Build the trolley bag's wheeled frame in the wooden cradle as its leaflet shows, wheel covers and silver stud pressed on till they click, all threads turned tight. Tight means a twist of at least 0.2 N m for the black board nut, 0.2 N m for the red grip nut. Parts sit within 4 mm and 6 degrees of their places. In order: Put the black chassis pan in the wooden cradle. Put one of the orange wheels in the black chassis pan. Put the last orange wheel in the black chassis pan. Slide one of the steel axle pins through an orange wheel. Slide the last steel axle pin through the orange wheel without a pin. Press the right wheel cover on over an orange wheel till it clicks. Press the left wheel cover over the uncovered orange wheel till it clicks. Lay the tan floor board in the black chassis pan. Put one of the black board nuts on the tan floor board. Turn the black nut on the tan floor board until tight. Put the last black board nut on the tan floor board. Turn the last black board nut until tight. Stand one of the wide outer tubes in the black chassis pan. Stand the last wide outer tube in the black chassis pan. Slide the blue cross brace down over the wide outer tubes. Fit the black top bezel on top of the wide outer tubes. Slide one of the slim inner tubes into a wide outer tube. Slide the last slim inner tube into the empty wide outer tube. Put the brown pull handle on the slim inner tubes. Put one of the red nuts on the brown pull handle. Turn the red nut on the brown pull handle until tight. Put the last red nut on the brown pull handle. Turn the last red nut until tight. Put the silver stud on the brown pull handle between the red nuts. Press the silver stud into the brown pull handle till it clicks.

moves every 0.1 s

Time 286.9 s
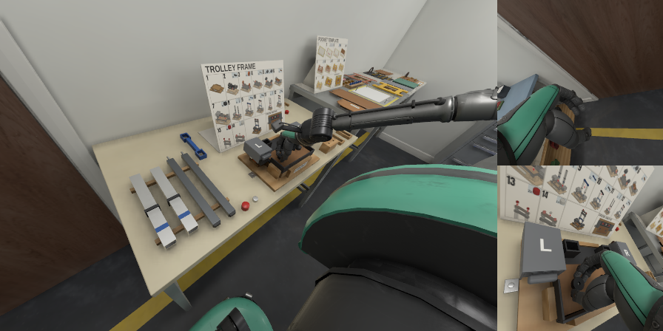C544 R547595363500600500502500600018t515532624i523565625m506564624r490542557l478541552e603502290 L359568200500600500593500462031t515476625i524430625m506430625r490460566l479461560e426557127 E458534

R499500501501560499500t502509498i499495499m500496499
R499500501501560499500t501505499i500498500m500498500
R500500501500560499500t500501500i499500500m500500499r501499500
R500500500499532500500t501500500i500501500m500501500
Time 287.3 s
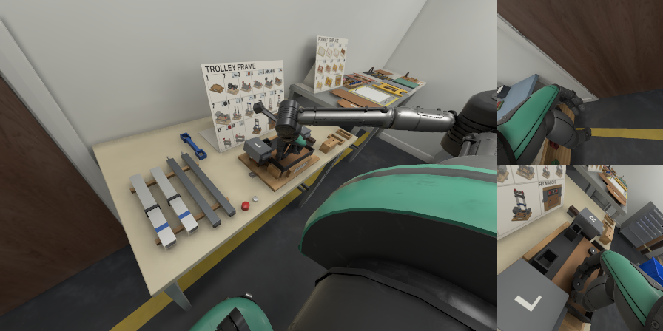C544 R546595363500600501574500568020t513530624i523565625m506564624r490541557l478541551e601520305 L359568199500600500593500462031t515476625i524430625m506430625r490460566l479461560e426557127 E458534

R500501499499487499500t501499500i500502500m500502500
R501500499499453499500t502498500i500503500m500502500
R501501498499442499500t501498500i500504500m500503500
R501501498499440500500i500501500
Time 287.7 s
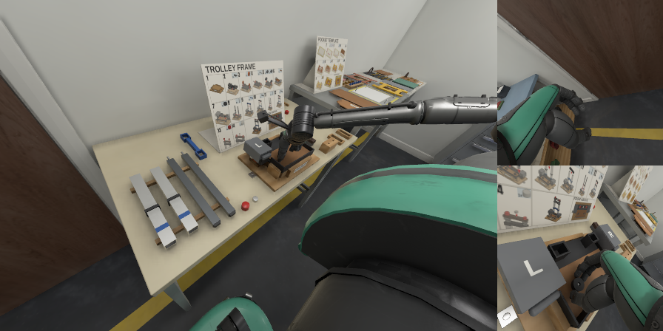C544 R546595364501600500523500597025t516529624i523569625m506567625r491541557l478541551e603509298 L359568200500600500593500462031t515476625i524430625m506430625r490460566l479461560e426557127 E458534

R501501498498440501500t500498500
R502500498499450501500t499497500
R502500499500466501500
R501501499500478501500t499500500
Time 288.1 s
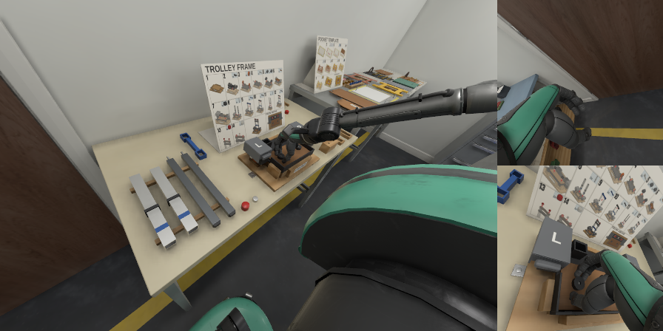C544 R547595363501600500463501593027t515526624i523569625m506569625r491541557l478541551e601497289 L359568199500600500593500462031t515476625i524430625m506430625r490460566l479461560e426557127 E458534

R500501500500482501500
R500500500500483501500e487487505
R501500501501484500500
R502500502501484500500m500499499
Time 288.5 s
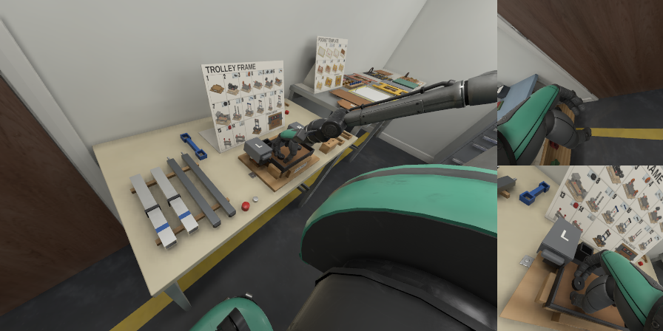C544 R547595364501600500443500582026t515527624i523568625m506568625r491541557l478541551e598493290 L359568200500600500593500462031t515476625i524430625m506430625r490460566l479461560e426557127 E458534

R501500501500480500500t500503500i500496500m500501500r499499509l500498508
R500500500499473500500
R499500500500467500500t501505499i500498499m500499500
R499500499500469500500t502518494i499491497m500491497r500501500l501500500
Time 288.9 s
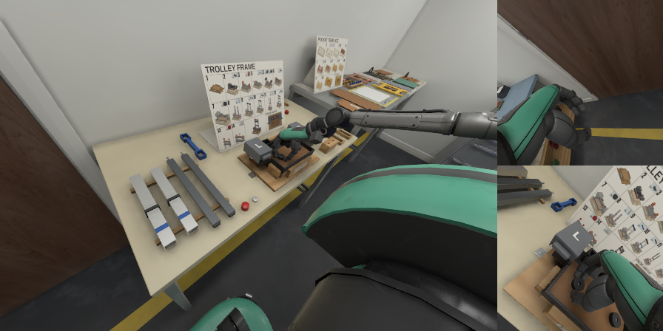C544 R547595364500600500417500555021t515531624i524566625m506568624r490540565l478539559e610512287 L359568200500600500593500462031t515476625i524430625m506430625r490460566l479461560e426557127 E458534

R500500500500492500500t503526490i498488496m499487495r500500497l501501497
R501500500500517499500t502525490i498488497m499488496r500500497
R501499500500531499500i498488497m500488496r500500497l501500498
R500499500501530500500m500488496r500500497l500500498e474449504
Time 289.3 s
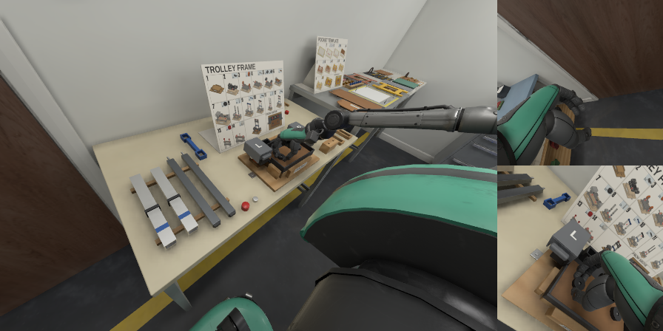C544 R547595364501600499430501572017t516534623i523564625m506566624r490540561l479540556e609509287 L359568200500600500593500462031t515476625i524430625m506430625r490460566l479461560e426557127 E458534

R501499501501524500500t501520492i499489496m500489496l500500498
R500500499500519500500t501517494i499491497m500490497r500501497l500500498e464456511
R499500499499517500500t500514495i499493498m500492497l500501498e482480505
R499500499499517500500t500512496m500493497r500501497l500501498
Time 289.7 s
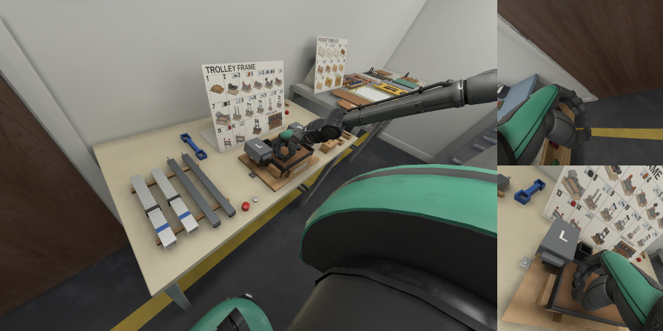C544 R547595363501600500452501588017t514533623i524564625m506566624r490541558l478541553e597492290 L359569200500600500593500462031t515476625i524430625m506430625r490460566l479461560e426557127 E458534

R500500500500518500500t501510497i499495499m500494498l500501498
R500500501501518500500t502509497i499496499r500501498
R500500500500528500500l500501499
R500500500500543500500t501505499i499498500m500496499r500502499
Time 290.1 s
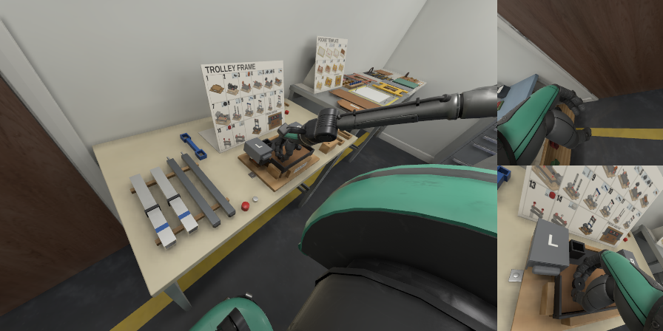C544 R547595363501600500483501599018t515533623i524564625m506566624r490542556l478542551e603499289 L359568200500600500593500462031t515476625i524430625m506430625r490460566l479461560e426557127 E458534

R500500501500555500500t501506499
R500500501501560500500t501508498i499496499m500495499
R500500501501561499500t500504499i500498499m500498499
R500500501500560499500t500501500i500501500m500501500r500499500
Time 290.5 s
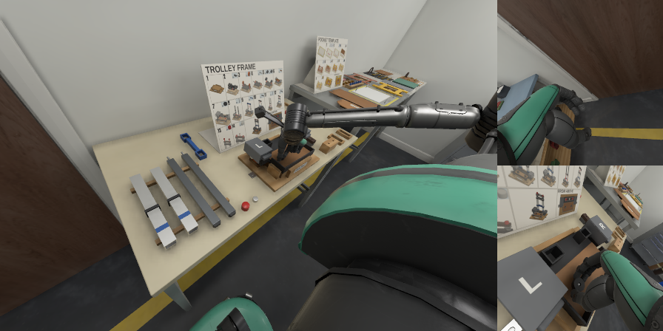C544 R546595364500600501560499580019t514531624i524564625m506566625r490543556l478542551e603515301 L359568200500600500593500462031t515476625i524430625m506430625r490460566l479461560e426557127 E458534

R500501500499546499500t500500499i500502500
R501501499499523499500t501499499i500503500m500502500
Ri500503500m500503500
R501500499500501500500t501499500
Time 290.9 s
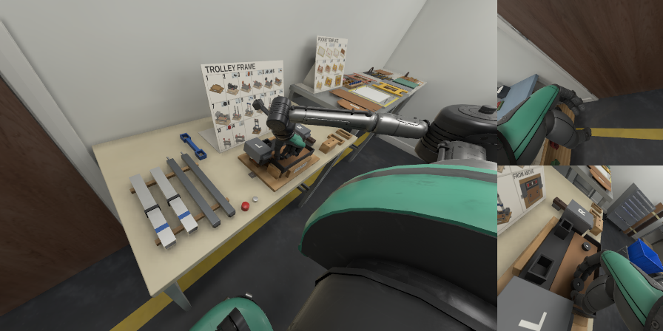C544 R546596363501600500582499558025t515529623i524567625m506569625r490542556l478542551e599528309 L359568200500600500593500462031t515476625i524430625m506430625r490460566l479461560e426557127 E458534

Rt500499500m500500499
Rt500499500m500499500
R500500500499494500500
R500500500499474500500t500498500i500501500r500499502l500499501
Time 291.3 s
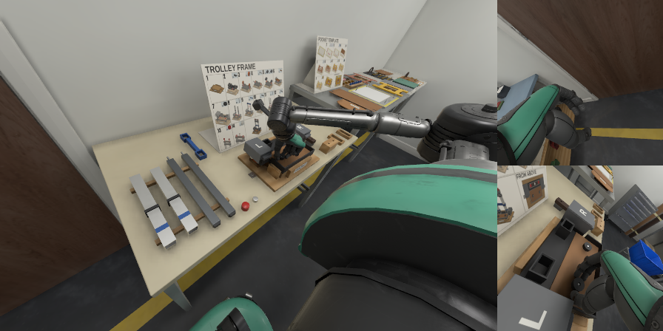C544 R546596363500600500578500562025t515528623i524568625m506569625r490542556l478542551e599527309 L359568200500600500593500462031t515476625i524430625m506430625r490460566l479461560e426557127 E458534

R500500499499454500500
R501500498499443500500t500497501l500500501
R501500498499440500500r500500502l500500501
R501500498499440501500t500499500r500500501
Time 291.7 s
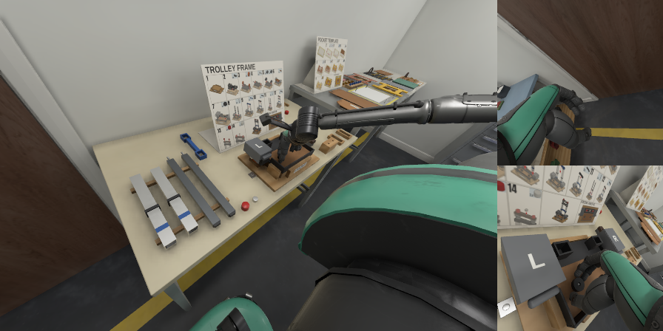C544 R547595364502600499512500599028t515526624i524569625m506569625r491541558l478541552e603507296 L359568200500600500593500462031t515476625i524430625m506430625r490460566l479461560e426557127 E458534

R501501498499443501500
R501500499500458502500l501499501
R500500500501472501500t500501500
R500500500500480501500e486482502
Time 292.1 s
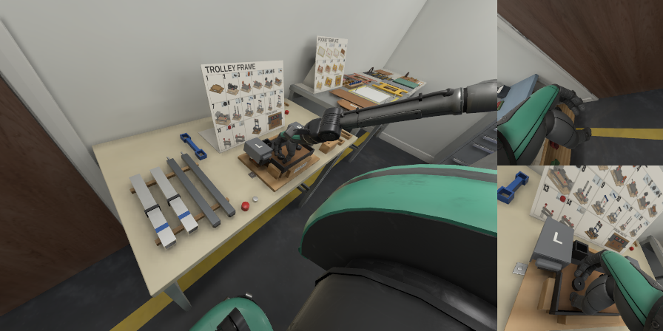C544 R547595363501600500459501591028t515526624i524569625m506569625r491541559l478540553e601496289 L359568200500600500593500462031t515476625i524430625m506430625r490460566l479461560e426557127 E458534

R500500500500482501500e487486504
R502500501500483500500e502503500
R502500502501483500500i500499500
R501500501500480500500t500502501i500496501m500496501r500499507l500499506
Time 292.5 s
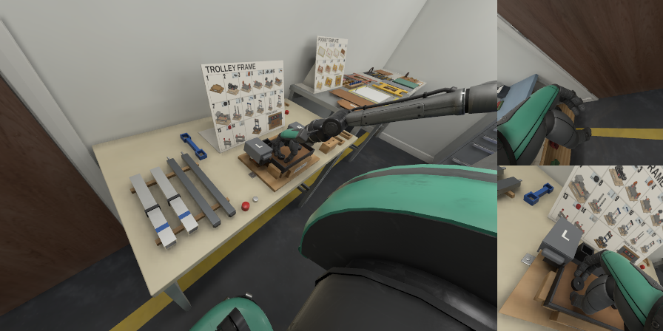C544 R547595364501600500439500579027t515526624i524568625m506569625r491541559l478540554e601497289 L359568200500600500593500462031t515476625i524430625m506430625r490460566l479461560e426557127 E458534

R500500500500473500500
R499500499500467500500t500503500i500496500m500496500
R499501499500468500500t500505499i499497499m500499499
R499501499500489500500t501511497i499495498m500496498r499500498l501500498
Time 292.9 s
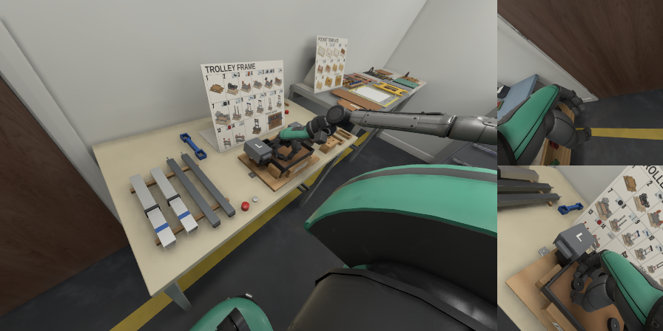C544 R547595364500600500413500549020t515530624i523565625m506565625r490540565l478539559e611515287 L359568200500600500593500462031t515476625i524430625m506430625r490460566l479461560e426557127 E458534

R501500499500514499500i499495498r500500497
R501500500500530499500t501511497m500495498r500500497l501501497
R501499500500531500500r500500497e476451503
R500499500500524500500t501511496i499494498m500493497r500500497l500500498
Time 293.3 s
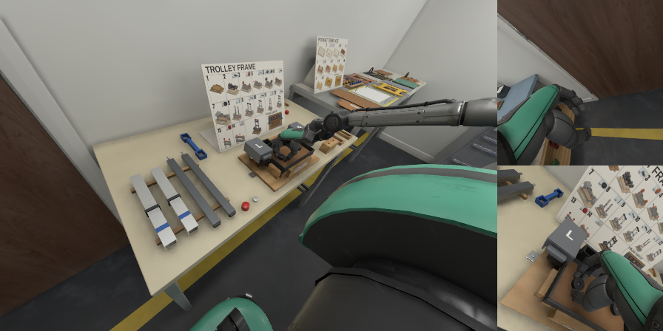C544 R547595364501600500436501577018t515532623i524565625m506566625r490540561l479540556e606504287 L359568200500600500593500462031t515476625i524430625m506430625r490460566l479461560e426557127 E458534

R500499500500518500500r500500497l500500498
R500500500500515500500t501510497r500500497l500500498e469466509
R499500499500515500500t501512496r500501497l500501498e484482504
R499500499500515500500t502513496i499494498m499492497l500501498
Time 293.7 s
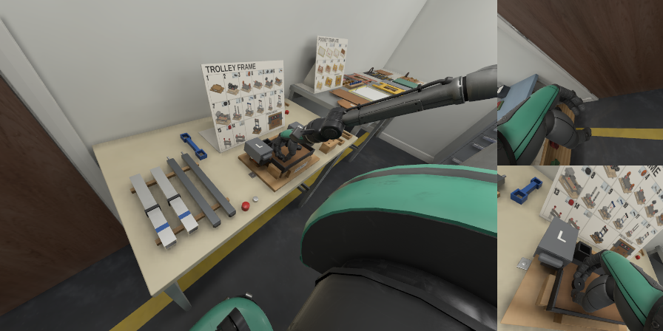C544 R547595364501600499454501589018t514532623i523564624m507565624r490541558l479541553e596491291 L359568200500600500593500462031t515476625i524430625m506430625r490460566l479461560e426557127 E458534

R500500499501515500500t502515495i499492498m499490497l500501498
R500499500501515500500t503516495r499501499
R500500500500524500500t502514496m500491497l500501499
R499500500499541500500i499493498r500501499
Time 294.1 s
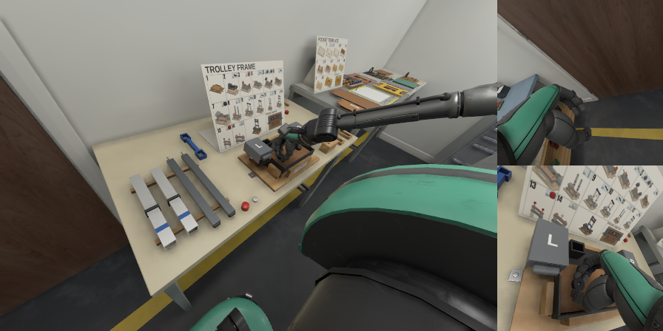C544 R547595364500600500481500598017t515532623i524563625m506565625r490542557l478542551e602498289 L359568200500600500593500462031t515476625i524430625m506430625r490460566l479461560e426557127 E458534

R499500500500554500500t502513496m500492497r500501499
R499500500501559499500i499494499m500493498r500502499
R500500501501560499500t501506498i499497499m500497499r500501500
R500500501500560500500t500501500i500500499m499500500r500499501
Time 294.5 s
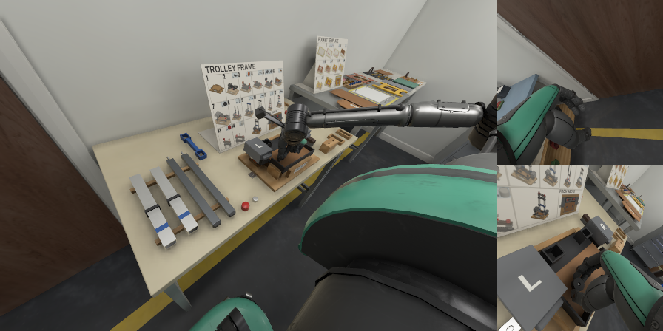C544 R546596364500600501559499581019t515531623i524563625m506565625r490543556l478542551e602514301 L359568200500600500593500462031t515476625i524430625m506430625r490460566l479461560e426557127 E458534

R500500500500535500500t500499500i500501500m500501500
R500500499499491499500i500502500m500502500r500499500
R501500499499456499500t501499500i500503501m500502500
R501500498499442499500t500498500i500503500m500503500
